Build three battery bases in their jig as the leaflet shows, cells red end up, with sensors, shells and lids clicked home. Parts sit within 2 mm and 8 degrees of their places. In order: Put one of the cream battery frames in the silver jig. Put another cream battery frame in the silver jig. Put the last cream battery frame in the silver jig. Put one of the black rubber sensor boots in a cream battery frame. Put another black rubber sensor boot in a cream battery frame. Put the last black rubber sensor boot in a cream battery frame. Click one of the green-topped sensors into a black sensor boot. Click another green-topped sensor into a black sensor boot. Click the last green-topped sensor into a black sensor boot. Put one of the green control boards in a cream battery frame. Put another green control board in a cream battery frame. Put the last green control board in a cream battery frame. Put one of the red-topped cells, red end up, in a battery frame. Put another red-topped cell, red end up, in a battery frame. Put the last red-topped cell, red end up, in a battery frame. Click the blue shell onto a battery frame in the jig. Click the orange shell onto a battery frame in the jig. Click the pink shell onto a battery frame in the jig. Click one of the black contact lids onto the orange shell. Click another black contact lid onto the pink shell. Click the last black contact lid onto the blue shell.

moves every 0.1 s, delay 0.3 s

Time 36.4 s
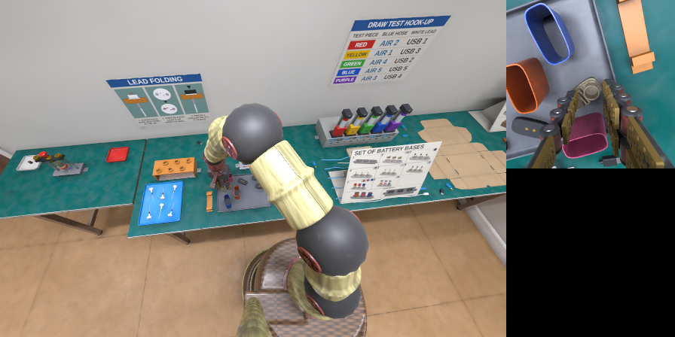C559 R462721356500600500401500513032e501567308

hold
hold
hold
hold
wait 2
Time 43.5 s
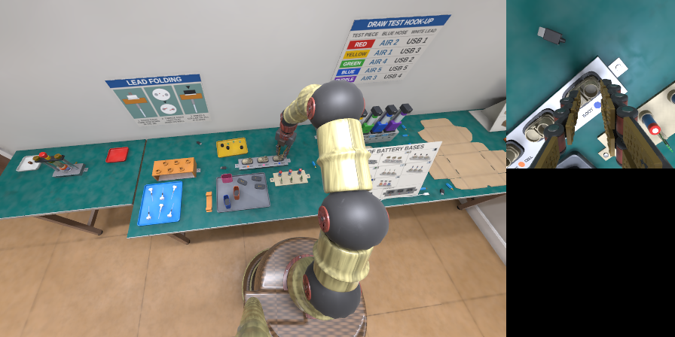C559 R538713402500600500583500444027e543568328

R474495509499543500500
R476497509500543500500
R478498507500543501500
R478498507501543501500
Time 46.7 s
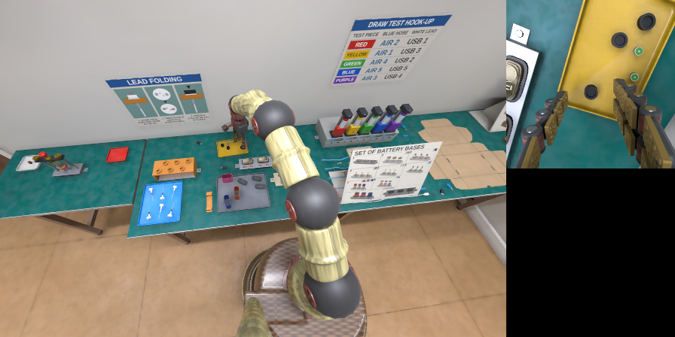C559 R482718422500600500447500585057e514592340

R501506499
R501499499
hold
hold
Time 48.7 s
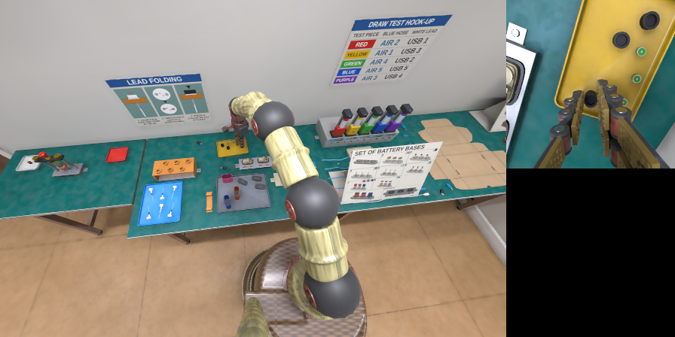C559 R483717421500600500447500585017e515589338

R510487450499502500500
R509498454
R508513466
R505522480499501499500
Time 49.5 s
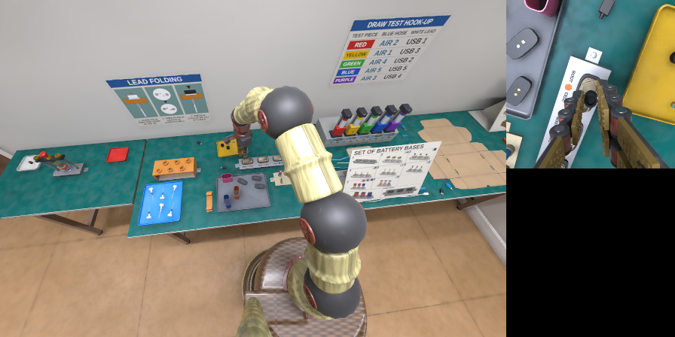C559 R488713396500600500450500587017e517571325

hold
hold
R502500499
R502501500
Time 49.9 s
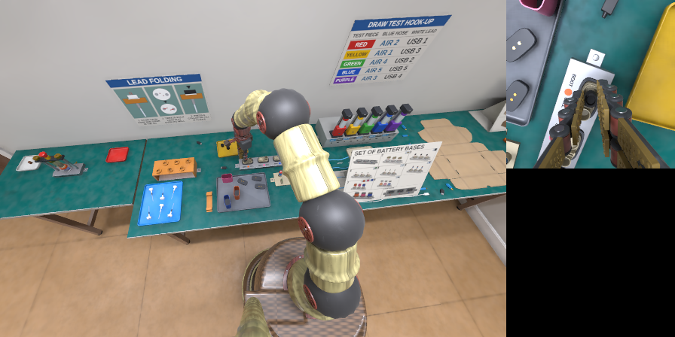C559 R488715395500600500450500586017e517572325

R502503499
R502503499
R502504499
R501503499
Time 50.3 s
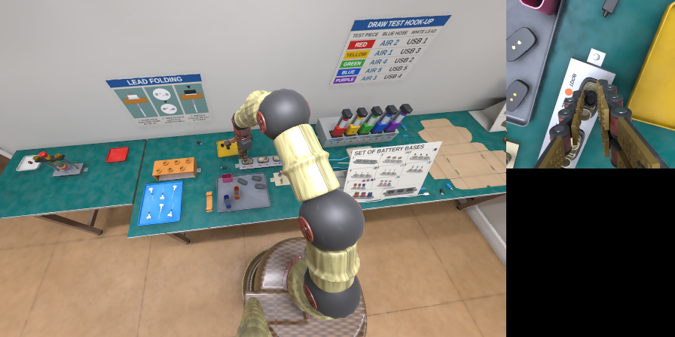C559 R488716395500600499450500586017e517573326

R501503499
R501502499
R501501499
hold
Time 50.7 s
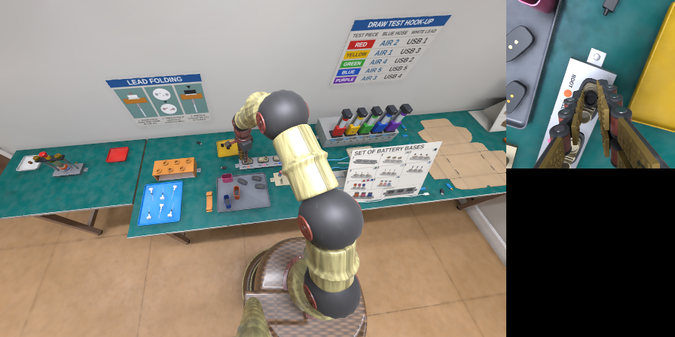C559 R488718395500600499450500586017e517574327

hold
R501498499501500500509
hold
hold
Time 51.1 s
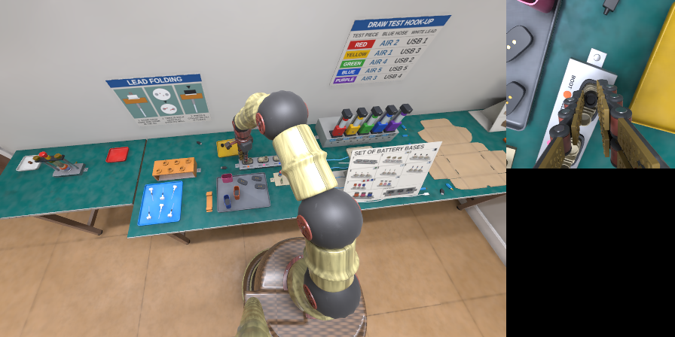C559 R488719395500600500450500586017e517575327

hold
hold
hold
hold
hold
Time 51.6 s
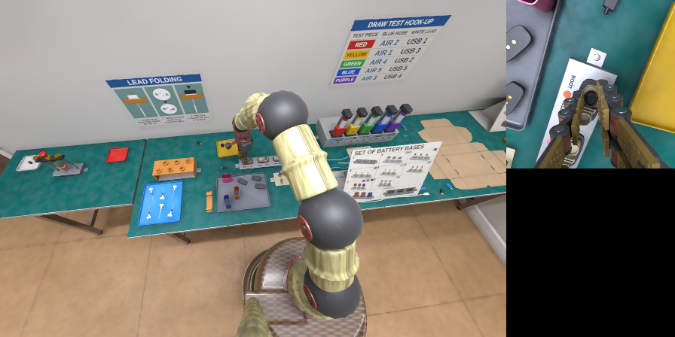C559 R488719395500600500450500586017e517574327

hold
hold
hold
hold
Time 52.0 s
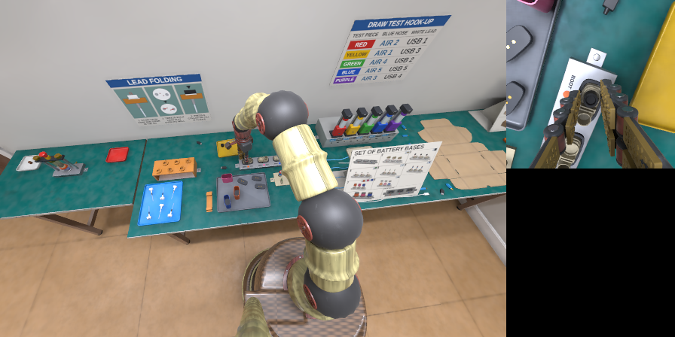C559 R488719395500600500450500586026e517574327

R500496499500500500506
R500486499500497500500
R498476502500492500500
R490470511500479500500
R481473520500466500500
R475482526500457500500
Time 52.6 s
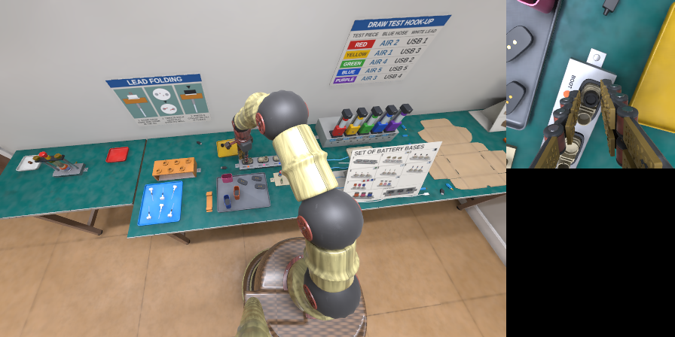C559 R488716395500600500447500585028e517572325

R474491527500454500500
R474497527500453500500
R475498526500454500500
R474502526500454500500
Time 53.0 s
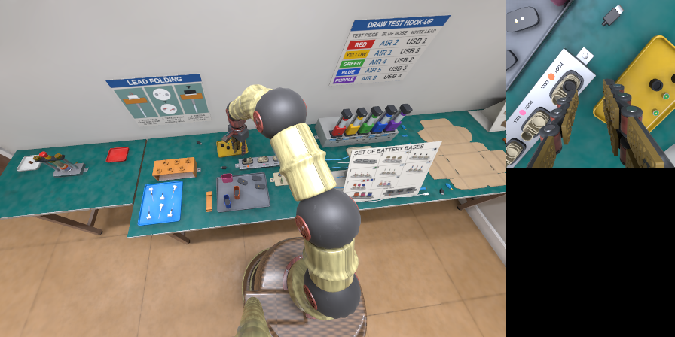C559 R478707406500600500409500542032e514575328

R474507526501455501500
R480516521501462501500
R487522514501471501500
R494521506501484501500
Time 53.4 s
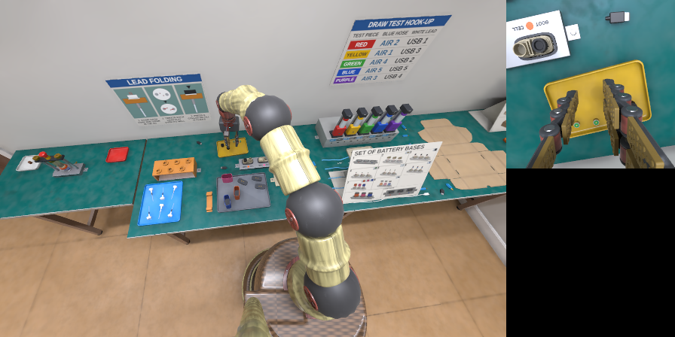C559 R469708416501600499401501486032e507587335

R499516501
R501507499
R502501498501500500500
hold
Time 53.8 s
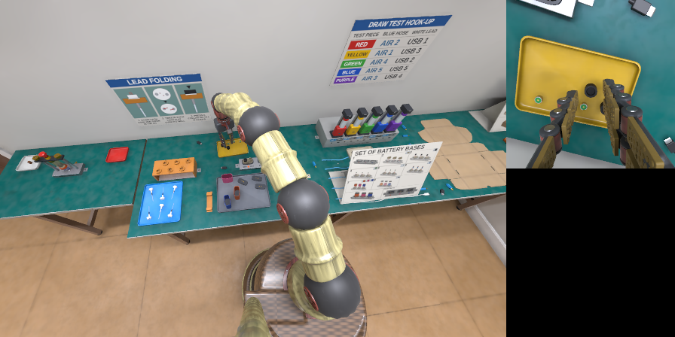C559 R464716421500600499412500453032e505596338

R501498499
hold
R501500499
R501504499
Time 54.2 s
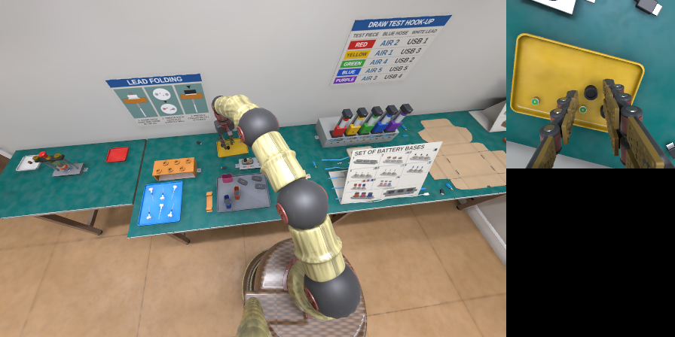C559 R464718421500600500412500453032e505596338

R501511499
R501517499
R501514499
R501507499
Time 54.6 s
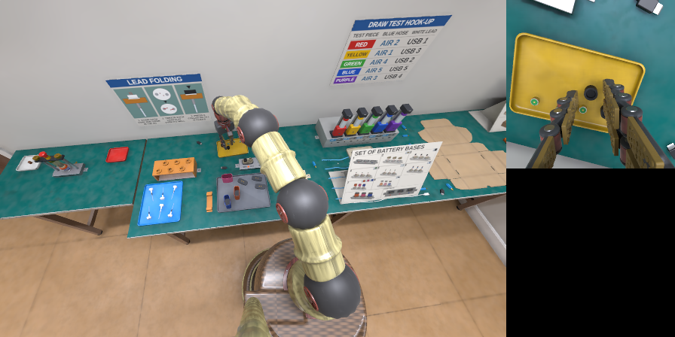C559 R464719421500600500412500453032e505598339

hold
hold
hold
R501498499500500500483
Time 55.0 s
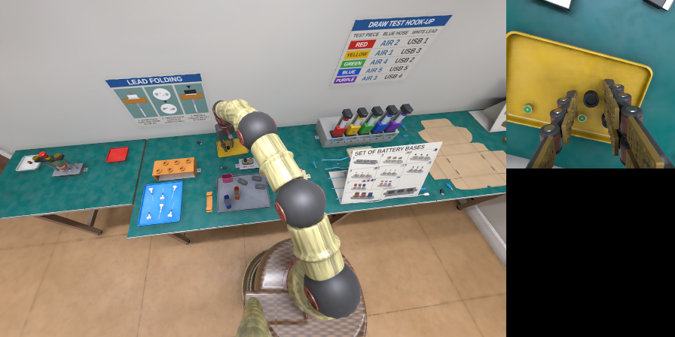C559 R464725421500600500412500453032e504601340

hold
hold
hold
hold
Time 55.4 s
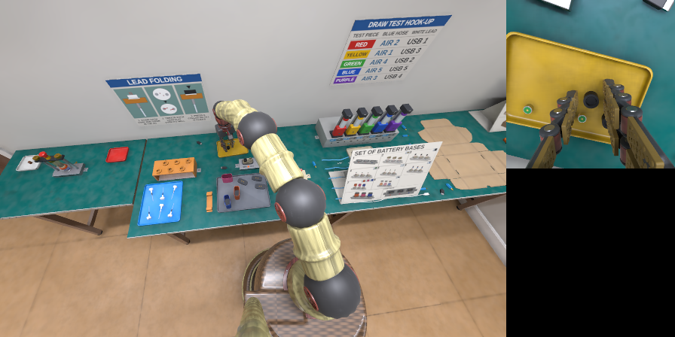C559 R464725421500600500412500453032e504601340

hold
hold
hold
hold
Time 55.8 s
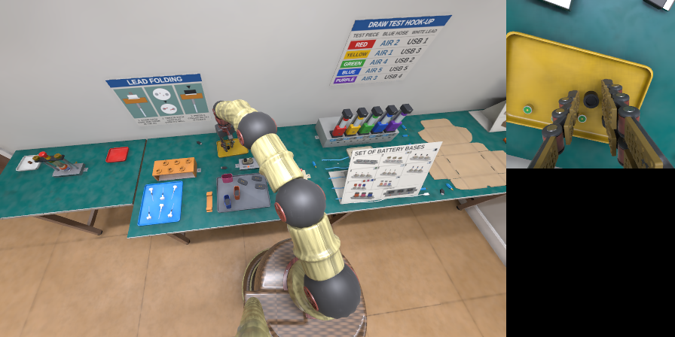C559 R464725421500600500412500453021e504601340

hold
R501487498
R503474498500503500500
R510460495500513500500
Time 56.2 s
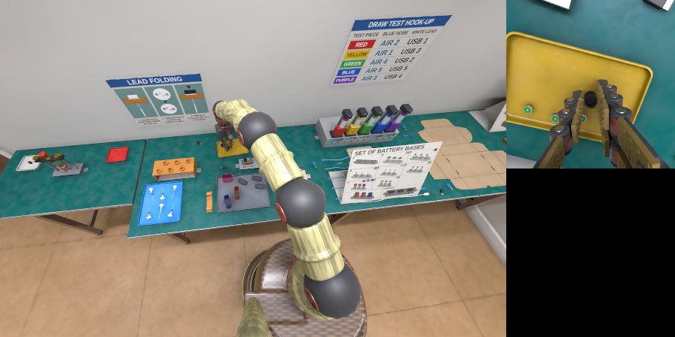C559 R464725421500600500412500453016e504601340

R520456489500524500500
R533462483500534500500
R543472479500540500500
R548485476499544500500
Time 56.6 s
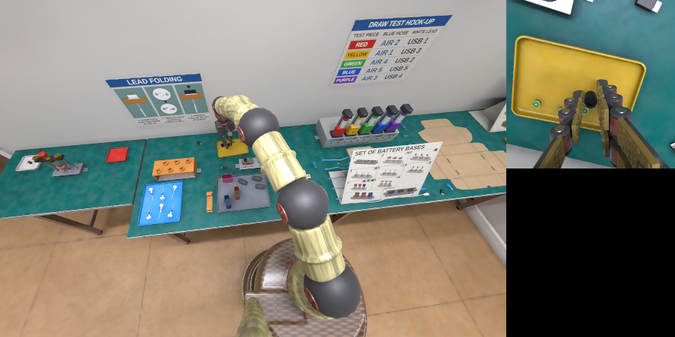C559 R466714420500600500407500463016e508590336

R548491476499545500500
R549497475499545500500
R550499475499545500500
R549501475499541500500
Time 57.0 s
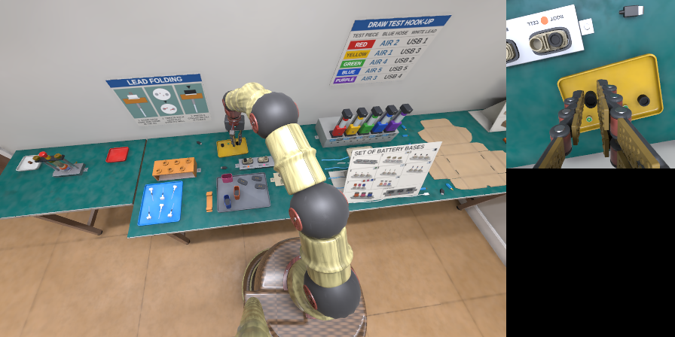C559 R483705412500600501402500520016e517575330

R545505477500536500500
R534514482500527499500
R522520488499519499500
R510520495499510499500
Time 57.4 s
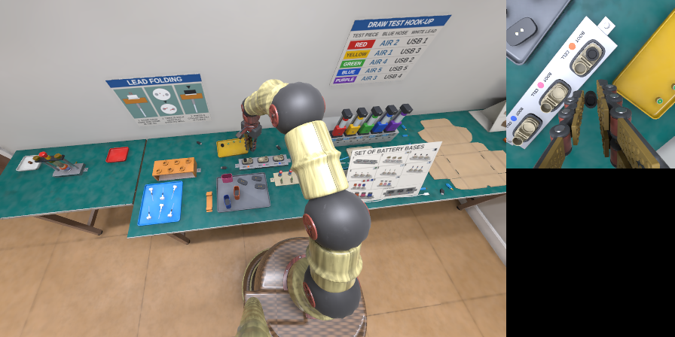C559 R502705402499600500431499572016e527567325

R504515498
R501507499
hold
R501498499
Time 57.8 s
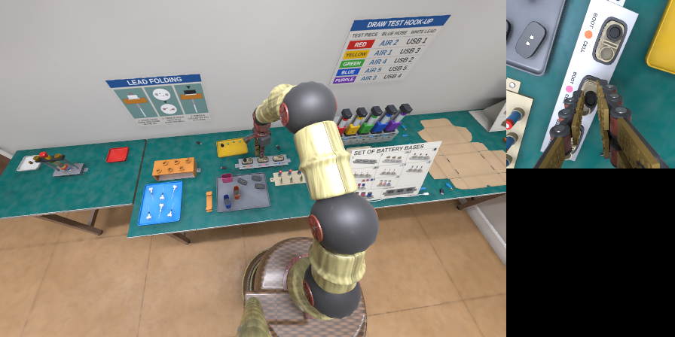C559 R510713399500600500450500587016e529570327

hold
hold
R501500499
R501501499
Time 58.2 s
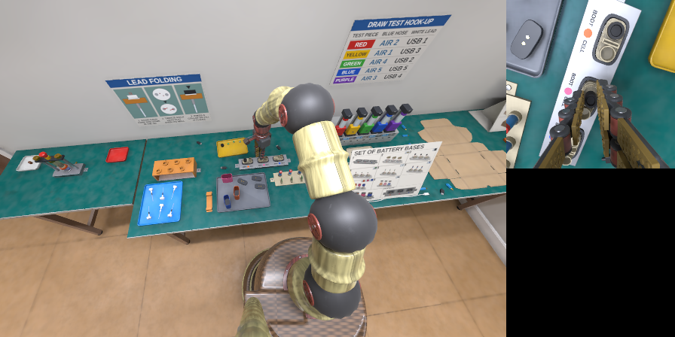C559 R510715398500600500450500587016e529570327

R501503498
R500504499
R500504499
R501503499
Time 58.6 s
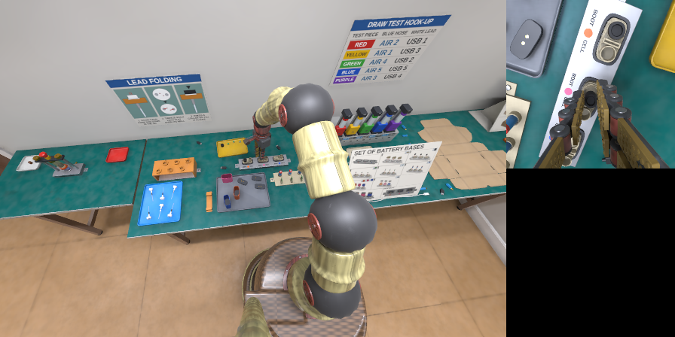C559 R510716398500600500450500587016e529571327

R501502499
R501502499
R501501499
hold
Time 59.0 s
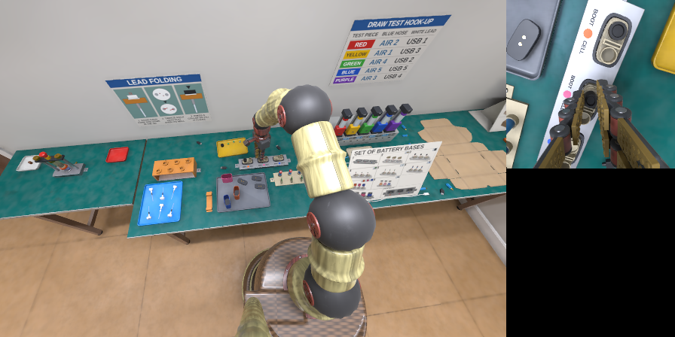C559 R510718398500600500450500587016e528572328

hold
R501499499500500500510
hold
hold
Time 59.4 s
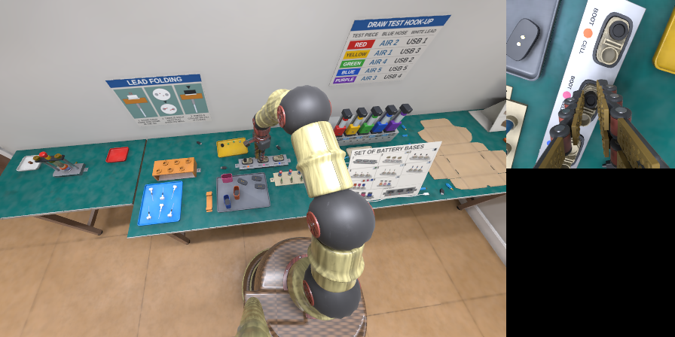C559 R510719398500600500450500587016e528573328

hold
hold
hold
hold
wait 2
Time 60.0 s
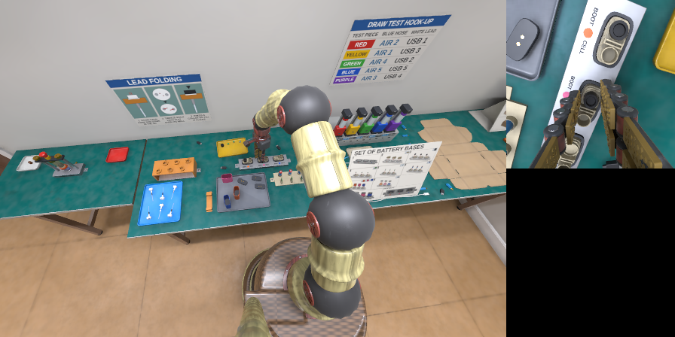C559 R510719398500600500450500587026e528573328

hold
R500487499500497500510
R497476501500493500500
R486468507500480500500
R474471513500467500500
R465481518500459500500
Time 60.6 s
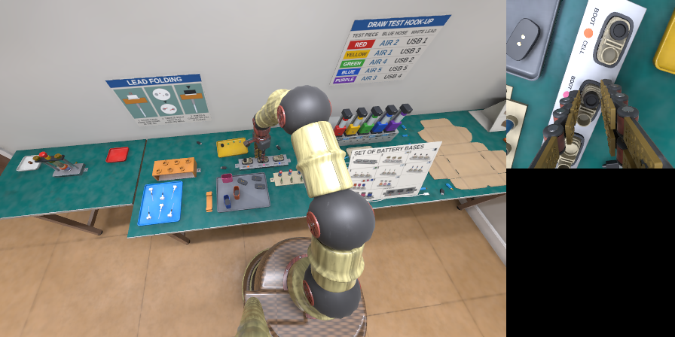C559 R510716398500600500448500585026e528570326

R462491519500456500500
R464498518500454500500
R466498517500454501500
R468497516500454501500
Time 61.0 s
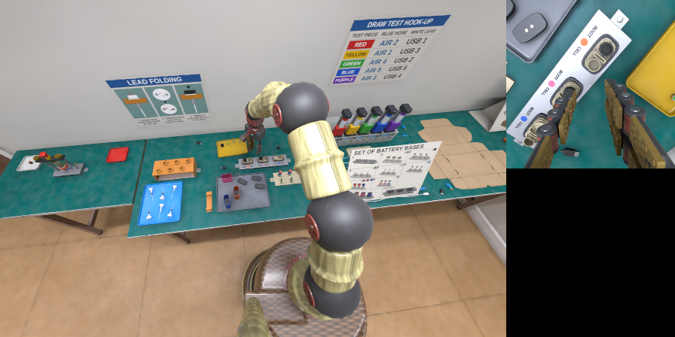C559 R498707405500600500415500552036e522571328

R469497516501454501500
R468498516501454501500
R467499516501454500500
R466498517501454500500
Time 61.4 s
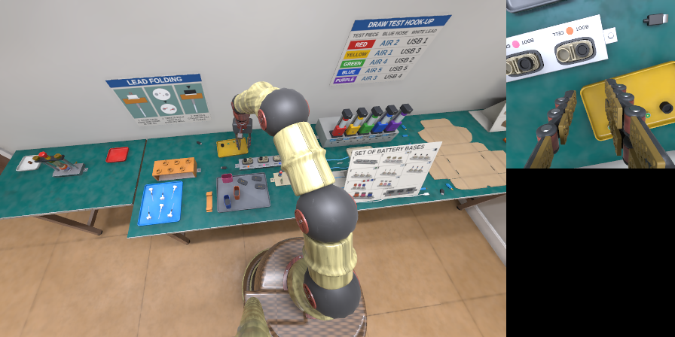C559 R484707412500600499401500489036e516578331

R465499517501455500500
R464502519500456501500
R464508518500457501500
R472516514501465501500
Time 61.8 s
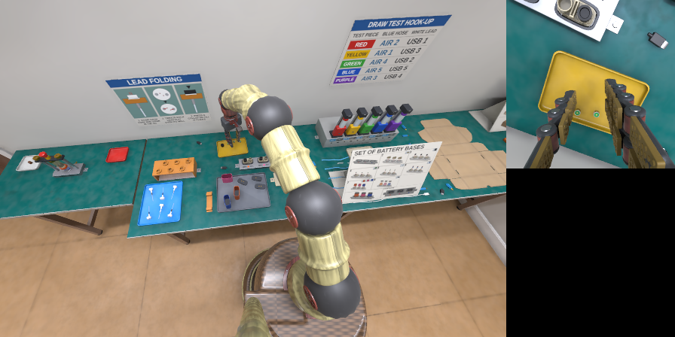C559 R470707419501600500428500431036e508587335

R482522508501475501500
R493521503501486501500
R499515500
R502506499
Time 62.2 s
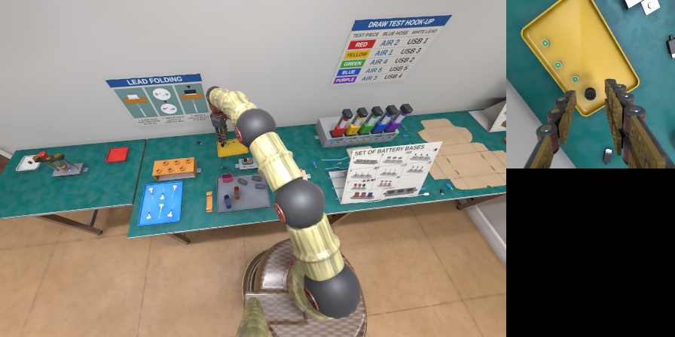C559 R457712425501600499475499403036e502602340

hold
R501498499
hold
R501499499500500500493
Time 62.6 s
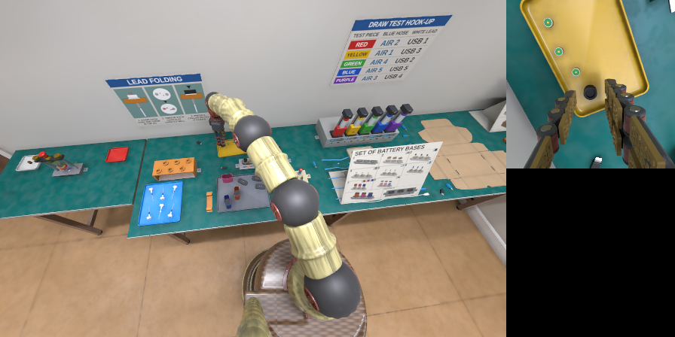C559 R456718426500600500483500401036e501605341

R501501499
R500505499
R500511499
R500515499
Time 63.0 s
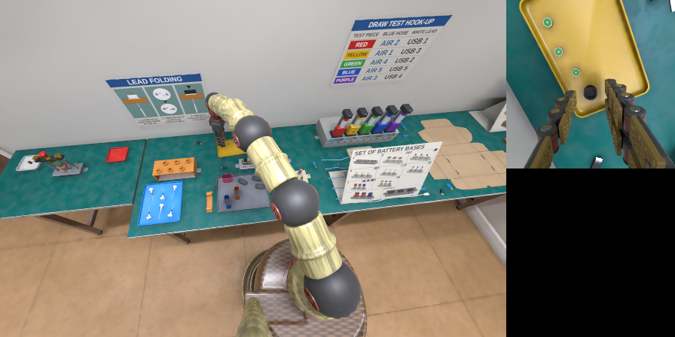C559 R456718426500600500483500401036e501606341

R501513499
R501506499
hold
hold
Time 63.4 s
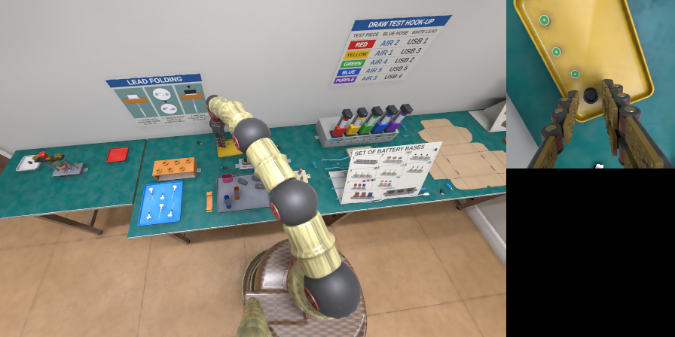C559 R455724427500600499483499401029e500610342

hold
R501498498500500500486
hold
R501498499
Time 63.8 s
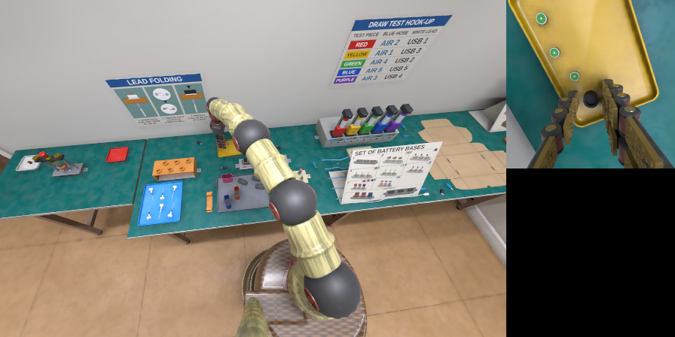C559 R455725427500600500483500401029e500610342

hold
hold
hold
hold
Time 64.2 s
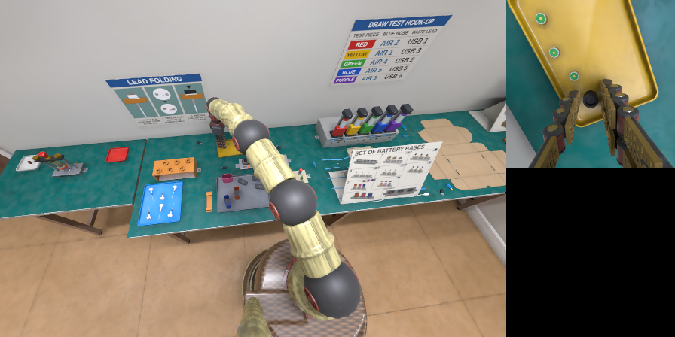C559 R455725427500600499483500401020e500611342

hold
R502487498
R503475498501503500500
R510460496501512500500
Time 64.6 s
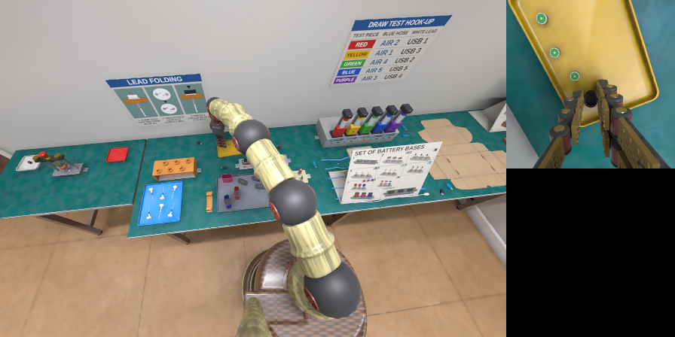C559 R455725427500600499483499401017e500611342

R521455491500523500500
R536461487499534500500
R548473483499541500500
R552486482499544500500
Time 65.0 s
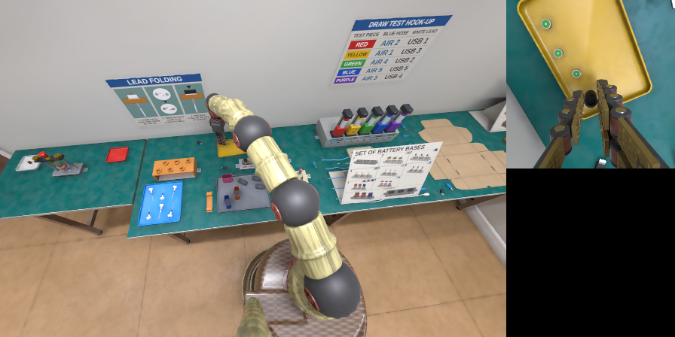C559 R458714426500600501472501404016e504598339

R550492483499544500500
R548496483499544500500
R547498483499544500500
R546498483499545499500
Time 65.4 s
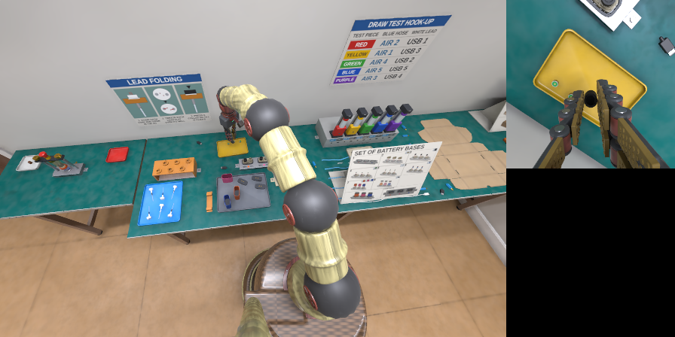C559 R476705420500600500424500435016e514582334

R546498484499545499500
R547498484500544500500
R548498483500544500500
R551498482499544500500
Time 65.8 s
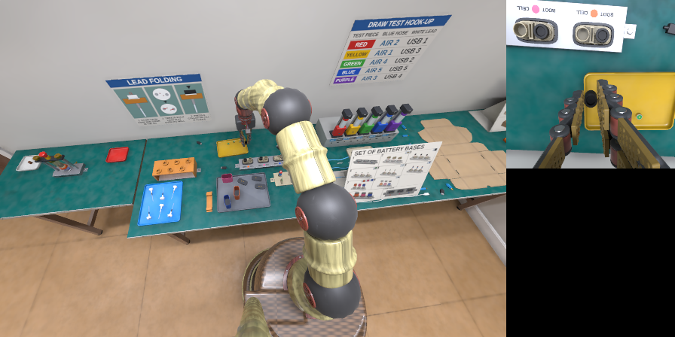C559 R494705413500600500400500493016e523574331

R552498482499543500500
R551502482499539499500
R547506483500533499500
R535515487500525499500
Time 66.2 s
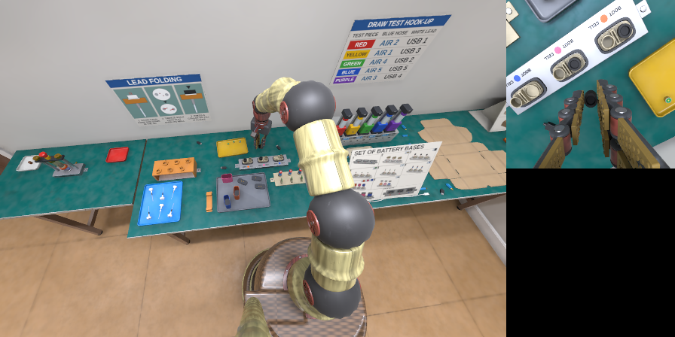C559 R514705407499600500415499553016e534568327

R521520492500518500500
R509520496499509500500
R503515498
R501507499500500499500
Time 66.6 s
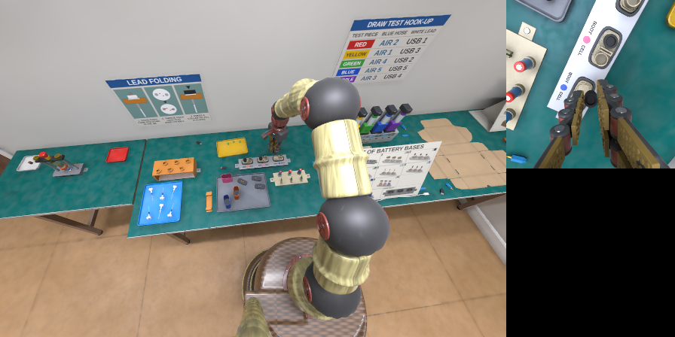C559 R530709402500600500445499584016e540568327

Re499500508
R501497499
hold
hold
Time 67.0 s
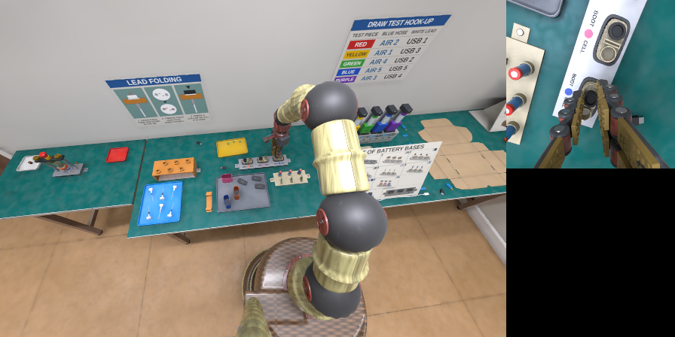C559 R532715401500600499450501587016e540570328

R501500499
R500501499
R500503499
R501504500
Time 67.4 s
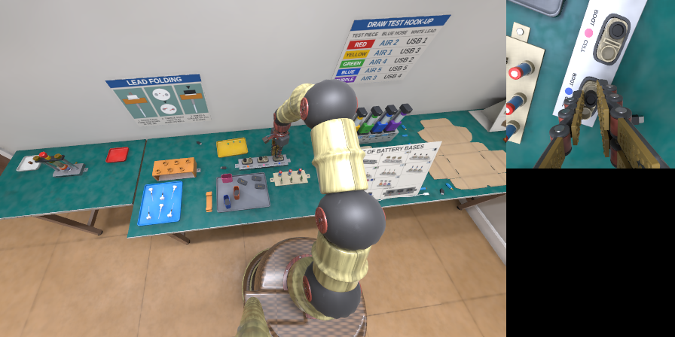C559 R532715401500600500450500587016e540570329

R501504499
R501503499
R501503499
R501503499
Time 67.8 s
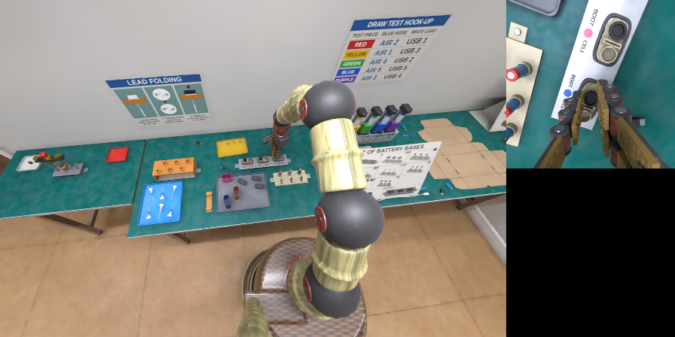C559 R532717401500600499450501587016e540571330

hold
hold
R501500499501500500510
hold
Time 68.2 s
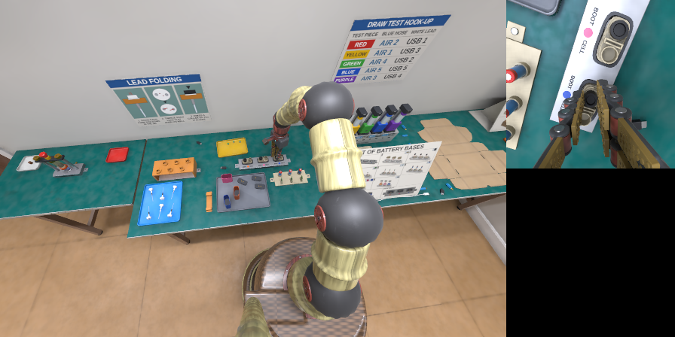C559 R532719401500600500450500587016e540572331

hold
hold
hold
hold
hold
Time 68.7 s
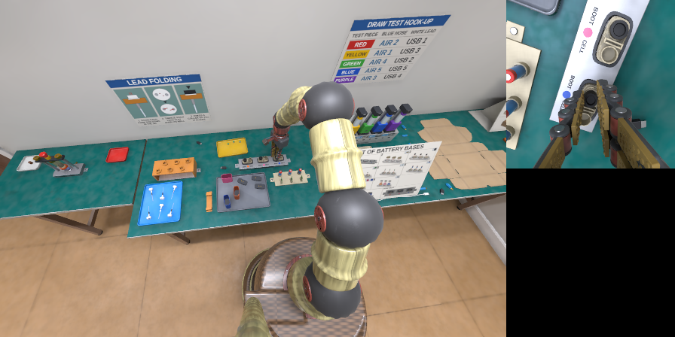C559 R532719401500600500450500587017e540572331

hold
hold
R500487499
R498476500500499500497
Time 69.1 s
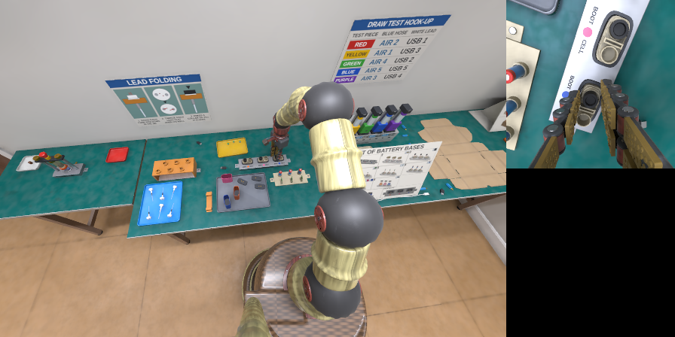C559 R532719401500600500450500587027e540572330

R485467506500494500500
R470469511499488500500
R453480518500482500500
R444492522500477500500
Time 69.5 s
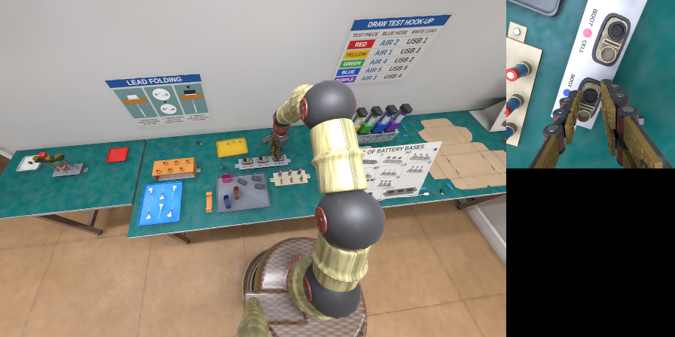C559 R531713401500600500449500586027e539568327

R439498524500474500500
R439498524500472501500
R440498522500471501500
R441498523500471501500
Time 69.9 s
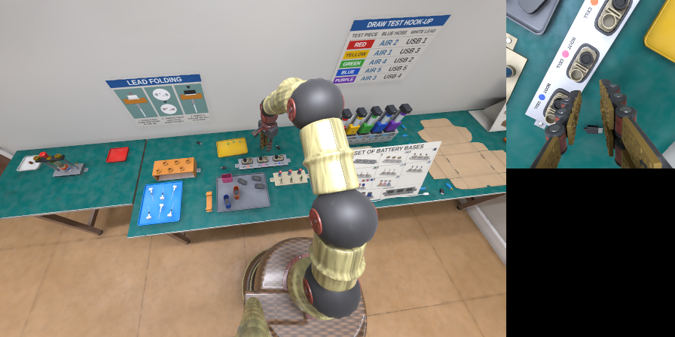C559 R508707411501600500424501565024e528572331

R441498523501472501500
R442499522501474501500
R447503520501478501500
R455509517501483501500
